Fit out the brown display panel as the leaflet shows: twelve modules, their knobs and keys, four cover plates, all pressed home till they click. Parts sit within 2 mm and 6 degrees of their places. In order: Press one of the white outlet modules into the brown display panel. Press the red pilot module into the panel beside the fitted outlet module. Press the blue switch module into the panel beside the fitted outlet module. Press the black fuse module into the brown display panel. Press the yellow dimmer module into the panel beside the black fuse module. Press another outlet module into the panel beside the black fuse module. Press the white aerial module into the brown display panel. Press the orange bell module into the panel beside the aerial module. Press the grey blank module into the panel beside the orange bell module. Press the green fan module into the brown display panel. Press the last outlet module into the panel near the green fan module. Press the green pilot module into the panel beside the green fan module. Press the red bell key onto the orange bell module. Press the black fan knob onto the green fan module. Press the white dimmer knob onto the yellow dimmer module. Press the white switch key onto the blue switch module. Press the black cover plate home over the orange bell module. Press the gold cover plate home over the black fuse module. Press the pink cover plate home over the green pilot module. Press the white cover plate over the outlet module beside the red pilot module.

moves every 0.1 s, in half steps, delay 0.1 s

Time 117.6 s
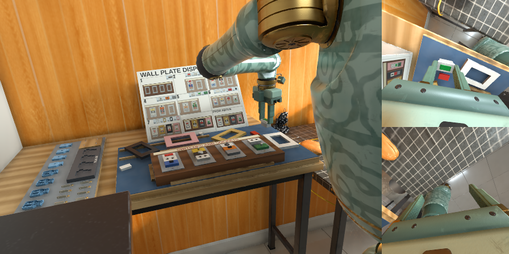C520 R670576457500600500599500488110e717515402 L560586488500600502544502410038e509521438

L469478423498436499500
L467480422498436499500
L467482422497436498500
L469482423496436500500
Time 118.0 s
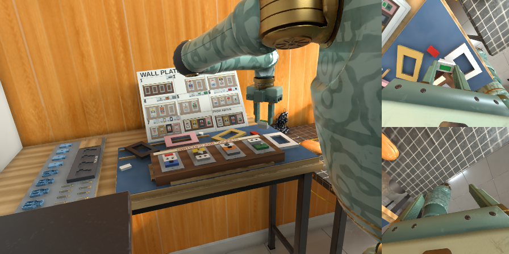C520 R670576457500600500599500488110e717515402 L554581472500600502580501441038e494517431

L469484423497436501500
L469486423500436500500
L469490423498436499500
L471494427498440499500
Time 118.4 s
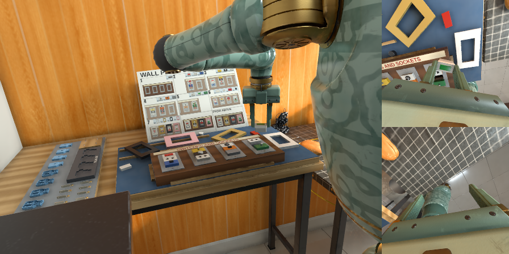C520 R670576457500600500599500488110e717515402 L547578455500600502599500485038e483513423

L477500442497452501500
L483506458497466501500
L492512479498482499500
L497516493500494500500
